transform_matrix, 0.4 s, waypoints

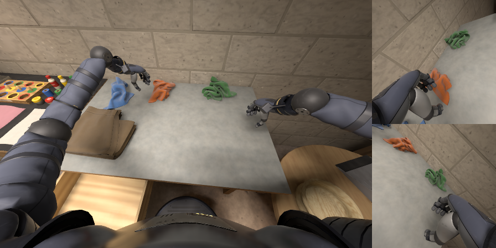R 478 -301 938, 0 0 -100, 98 17 0, 50, tips 15 14 124, 21 79 125, 4 79 126, -12 80 122, -27 82 109. L 691 229 961, 6 -5 -100, -80 60 -8, 44, tips 15 -18 124, 21 -77 125, 4 -76 125, -12 -77 121, -28 -79 109. Base. Head 0 53. Camera 125 0 1364, 61 0 -80, 0 -100 0
right matrix: -0.174 0.985 0.002 0.478 0.985 0.174 -0.002 -0.301 -0.002 0.002 -1.000 0.938; gripper: 0.050; thumb: 0.015 0.014 0.124; index: 0.021 0.079 0.125; middle: 0.004 0.079 0.126; ring: -0.012 0.080 0.122; little: -0.027 0.082 0.109
left matrix: -0.602 -0.796 0.061 0.691 -0.799 0.600 -0.050 0.229 0.003 -0.079 -0.997 0.961; gripper: 0.044; thumb: 0.015 -0.018 0.124; index: 0.021 -0.077 0.125; middle: 0.004 -0.076 0.125; ring: -0.012 -0.077 0.121; little: -0.028 -0.079 0.109
base: 0.000 0.000 0.000
head: 0.000 0.919

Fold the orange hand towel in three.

right index: 0.021 0.080 0.125
left matrix: -0.622 -0.783 0.003 0.753 -0.783 0.622 0.003 0.223 -0.005 -0.001 -1.000 0.849
head: -0.001 0.919
